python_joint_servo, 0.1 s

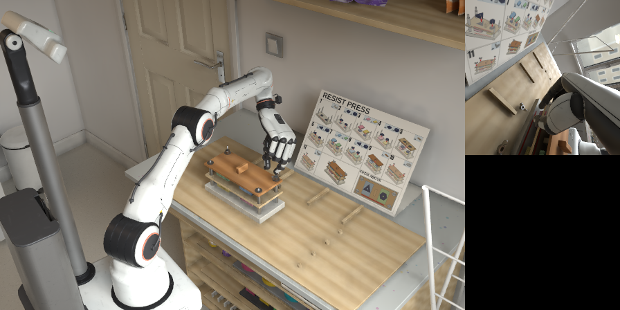R joints -25 56 47 -84 139 42, 649 165 105, -42 -7 -90, 17 -99 0, 6, tips 22 47 177, 22 87 178, 9 62 105, -14 57 94, -31 55 84. Torso joints 495. Base. Camera -289 -1033 1185, 45 69 -56, 82 -58 -5
arm.servo_j([-0.442, 0.969, 0.820, -1.472, 2.434, 0.728])
arm.gripper.move(0.006)
arm.move_thumb(0.022, 0.047, 0.177)
arm.move_index(0.022, 0.087, 0.178)
arm.move_middle(0.009, 0.062, 0.105)
arm.move_ring(-0.014, 0.057, 0.094)
arm.move_little(-0.031, 0.055, 0.084)
torso.move(0.495)
base.move(0.000, 0.000, 0.000)

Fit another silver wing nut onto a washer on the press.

arm.servo_j([-0.424, 1.074, 0.734, -1.521, 2.459, 0.625])
arm.move_index(0.021, 0.087, 0.178)
arm.move_middle(0.009, 0.061, 0.105)
arm.move_little(-0.030, 0.056, 0.084)
